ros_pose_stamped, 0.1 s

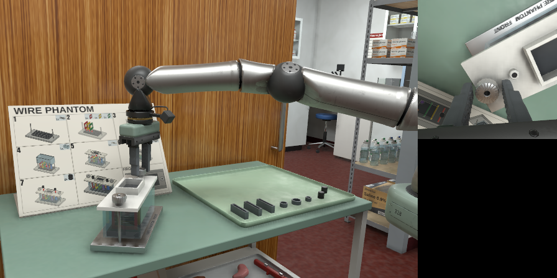R 715 -268 983, -1 0 -100, 61 79 -1, 35. Base. Camera 739 643 1242, -21 -96 -19, -98 21 4
pose: {position: {x: 0.7150, y: -0.2678, z: 0.9826}, orientation: {x: -0.321, y: -0.947, z: 0.002, w: 0.003}}
gripper: {position: 0.0352}
base: {forward: 0.0000, left: 0.0000, turn_left: 0.000}

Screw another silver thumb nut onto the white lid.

pose: {position: {x: 0.7149, y: -0.2678, z: 0.9826}, orientation: {x: -0.300, y: -0.954, z: -0.002, w: 0.000}}
gripper: {position: 0.0002}
